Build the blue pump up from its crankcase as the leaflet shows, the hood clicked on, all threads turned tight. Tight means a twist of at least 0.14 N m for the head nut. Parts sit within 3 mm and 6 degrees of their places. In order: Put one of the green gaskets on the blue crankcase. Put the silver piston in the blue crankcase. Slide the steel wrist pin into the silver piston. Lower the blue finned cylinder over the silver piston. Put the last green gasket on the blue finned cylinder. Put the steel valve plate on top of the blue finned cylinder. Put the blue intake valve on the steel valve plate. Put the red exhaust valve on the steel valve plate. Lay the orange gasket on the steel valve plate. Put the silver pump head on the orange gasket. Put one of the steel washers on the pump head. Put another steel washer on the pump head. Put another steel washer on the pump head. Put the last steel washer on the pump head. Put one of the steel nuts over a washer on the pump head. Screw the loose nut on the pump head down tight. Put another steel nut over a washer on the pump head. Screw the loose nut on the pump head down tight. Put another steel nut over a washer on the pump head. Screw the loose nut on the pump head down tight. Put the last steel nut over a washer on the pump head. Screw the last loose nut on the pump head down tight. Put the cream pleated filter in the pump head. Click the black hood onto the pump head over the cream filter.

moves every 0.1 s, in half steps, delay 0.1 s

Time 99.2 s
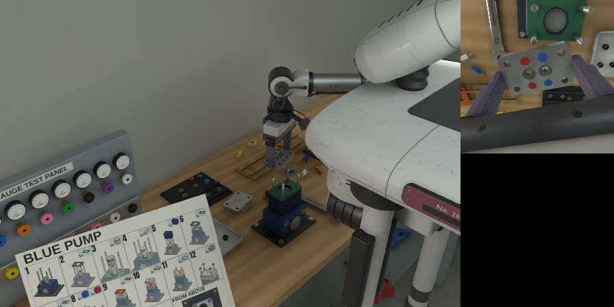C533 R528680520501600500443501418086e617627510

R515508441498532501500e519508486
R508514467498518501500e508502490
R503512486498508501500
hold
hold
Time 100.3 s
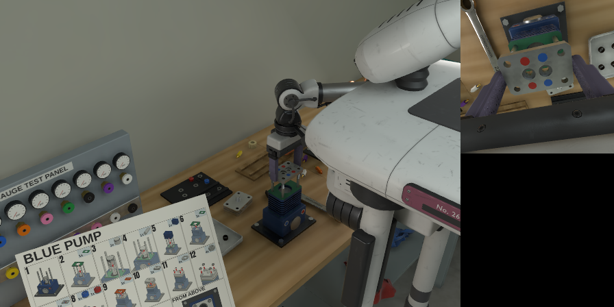C533 R531683510500600499428499431086e622629506

R500508500
R500506500500500500500
R500506500
R500504500
hold
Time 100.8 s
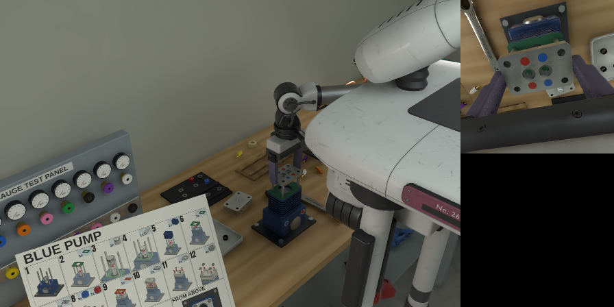C533 R531686510501600499428500431086e622629507

hold
hold
R500508500
R500518500
R499532498
R501538497
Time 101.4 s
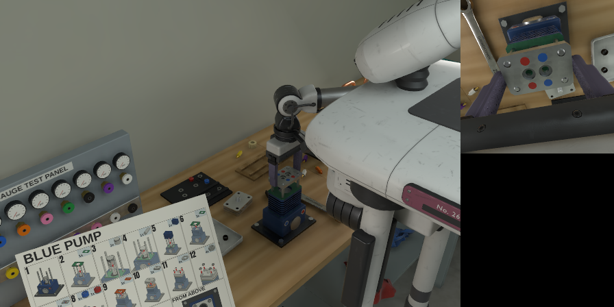C533 R531688510501600499428500431086e622630507

R501536497
R500526500
R500516500
R500510500
hold
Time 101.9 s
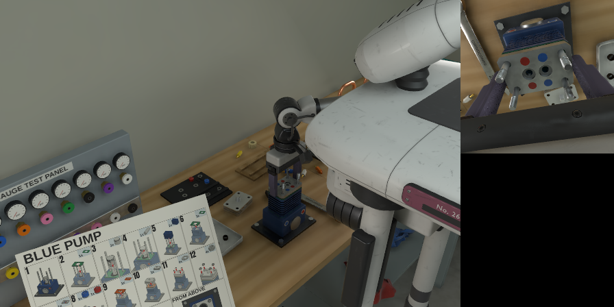C533 R531696510501600499428500431086e621633509

hold
R500502500500500500510
hold
hold
hold
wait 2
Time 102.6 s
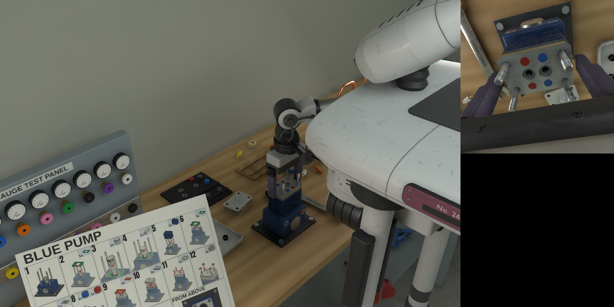C533 R531697510501600500427500431096e621633509

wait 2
R500486500
R500468500
R498444501
R493426507500500500493
R479414523
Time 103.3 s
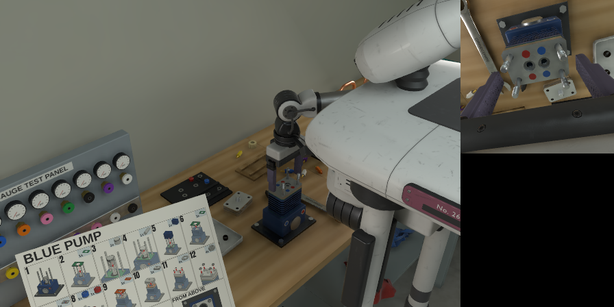C533 R531689510500600500428500431096e622631508

R460418539500500500483
R436456556e434496553
R420500568500500500473e419528574
R416538573e415536571
R419554571500500500462e420528557
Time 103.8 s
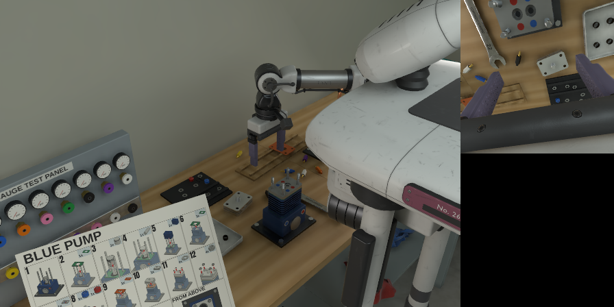C533 R517677522500600499428500431096e609628516

R423560569e423526547
R423564566503500501465e427530542
R426568567
R425570565503500501484
R426570567
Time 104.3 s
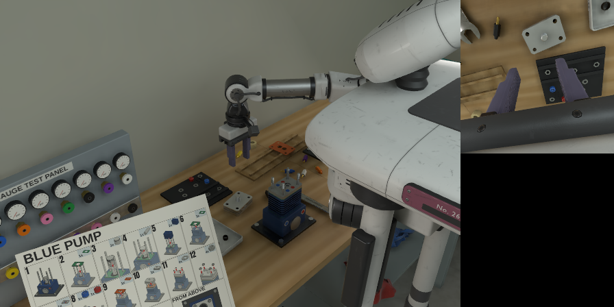C533 R498692539501600499427500431041e590635528

R425570565501500502490
R425570565
R427568564503500501495
R434564560
R446556550
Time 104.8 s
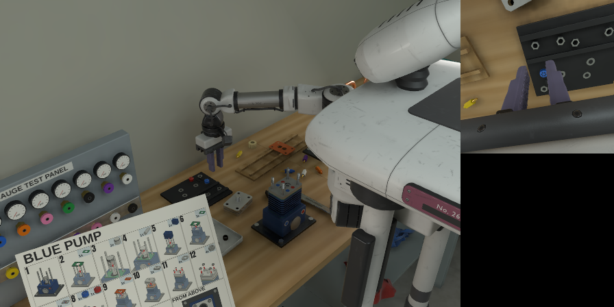C533 R479709555500600499427500431024e569645535

R465548531
R482536516
R494522506
hold
hold
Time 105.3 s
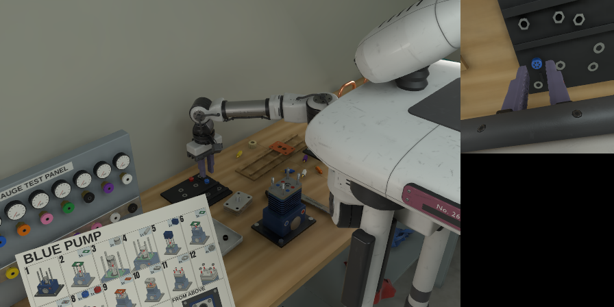C533 R472718561500600500427500431024e559651536

hold
R498510504
R497520507
R495532508
R497538507
R499534503
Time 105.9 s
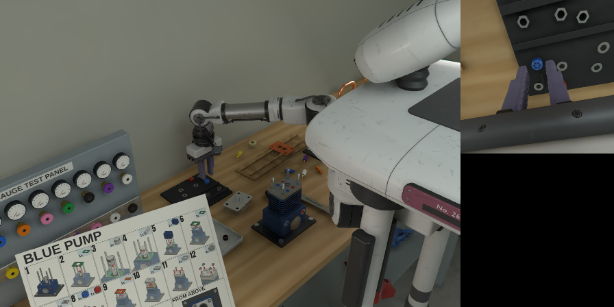C533 R472721562500600500427500431024e558653536

R500522500
R500510500
hold
hold
R500500500500498500486
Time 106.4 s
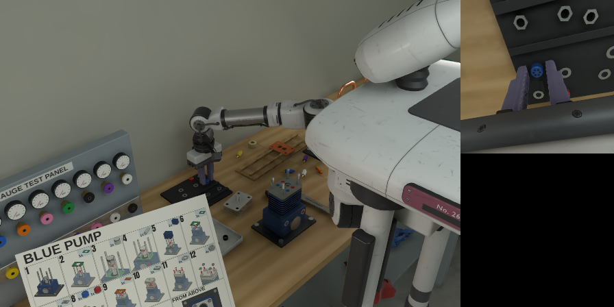C533 R472726562500600500427500431024e558656536

hold
hold
hold
hold
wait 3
R500490500
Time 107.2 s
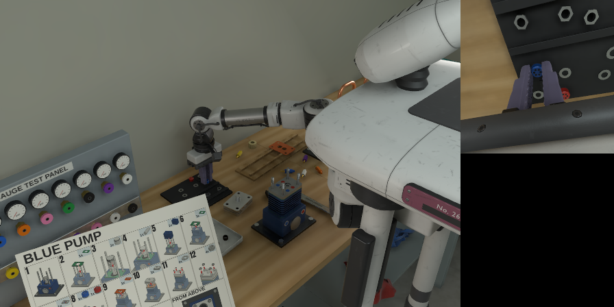C533 R472726562500600500428500431014e558656536

R502476499
R511458491500492500500
R522444479500480500500
R540436461498466501500
R555434447497456499500
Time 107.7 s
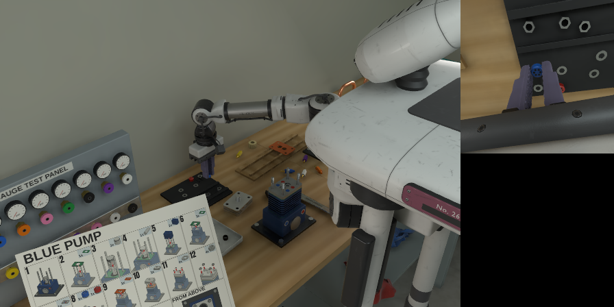C533 R474717559500600501434500425015e561652536

R562432441499452498500
R565430438499452498500e574468487
R565430438498452501500
R565430438498450501500
R565430438499450498500
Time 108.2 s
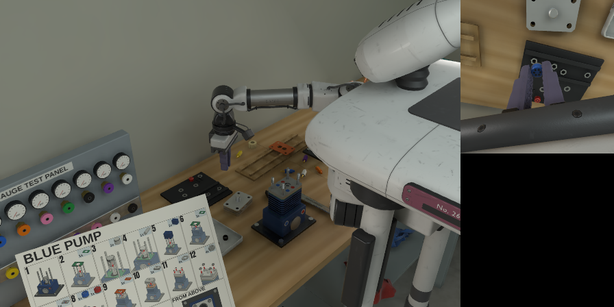C533 R490700545499600501470500405015e579643533

R564430437499450498500
R564432437499452498500
R567432437497452499500
R569434436497450499500
R569438434498450501500
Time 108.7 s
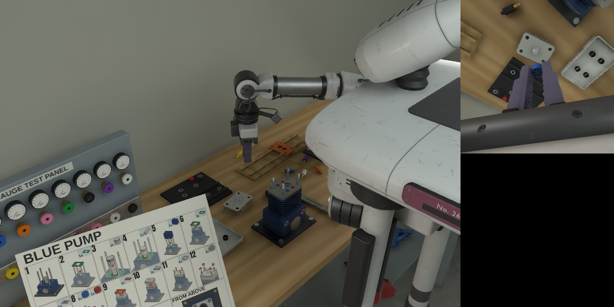C533 R507683529500600500513500401015e596636526

R572448430500450500500
R574462429499450498500e567498461
R571498433499450498500e565502457
R562534441497452499500e561526465
R540560459497458499500
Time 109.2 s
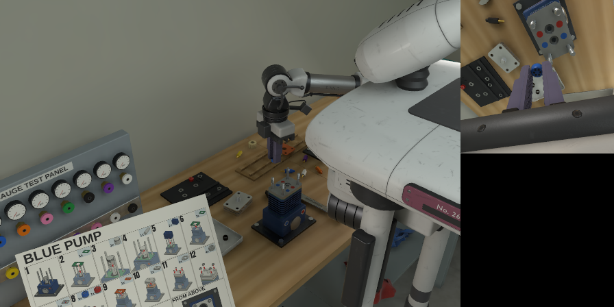C533 R525676512500600501554501416015e613635517

R520570478498468501500
R506558491500482500500
R502540496
R500518500
R500506500500500500500
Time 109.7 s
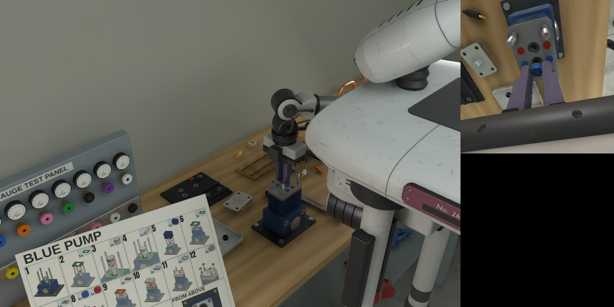C533 R529689508500600500569500427015e619645515

hold
hold
R500502500
R500508500
R500510500
R500512500
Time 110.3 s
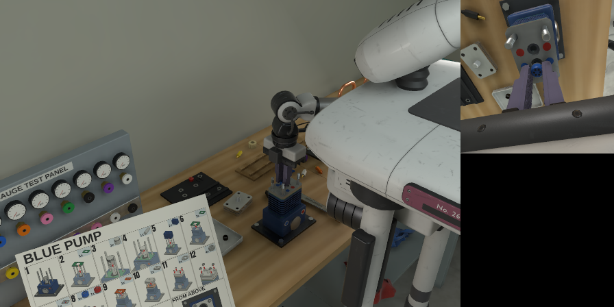C533 R529691508500600500569500427015e619646515

R500512500
R500512500
R500510500
R500510500
R500508500
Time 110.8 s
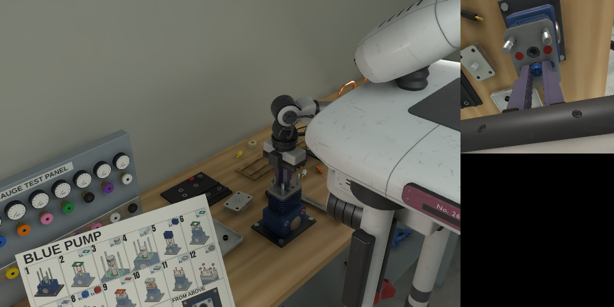C533 R529693508500600500569500427015e619647515

hold
R500502500
hold
hold
R500502500500500500510
R500502500500500500509
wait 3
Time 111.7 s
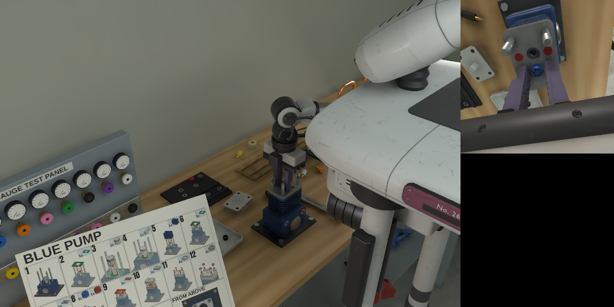C533 R529694508500600500569500427025e619648515

hold
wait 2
R500486500
R500468500
R499444503
R494426506
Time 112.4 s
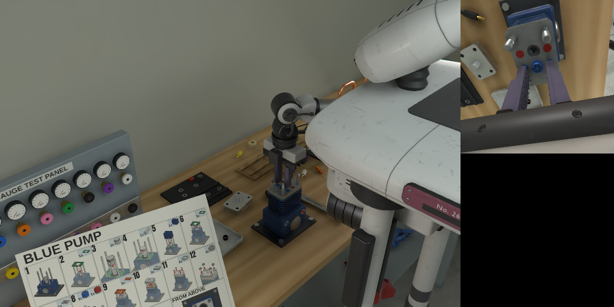C533 R529690508500600500569500427024e619646515

R478420521e476424496
R456430539e458418505
R434470557
R422514564
R418544569
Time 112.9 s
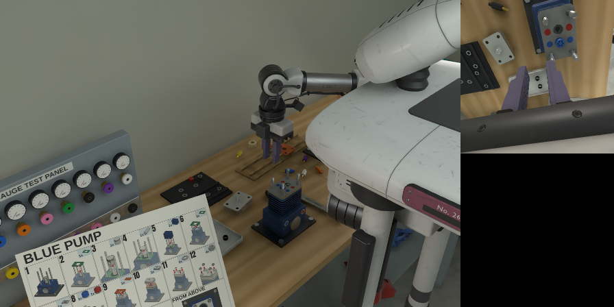C533 R519676516500600500569500427024e611632517

R418554569500502500500
R417556568
R417558568
R418556569
R420558568
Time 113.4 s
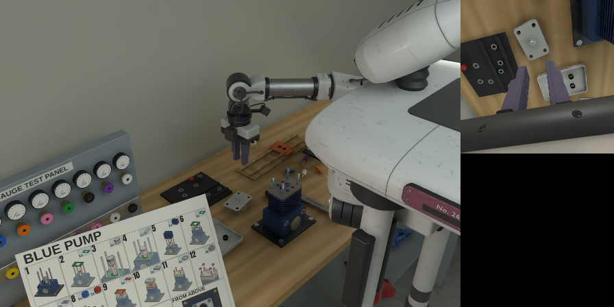C533 R498689533500600499568499427024e591636528

R420556568
R419558567
R418558569503500501500
R418558569
R420558568
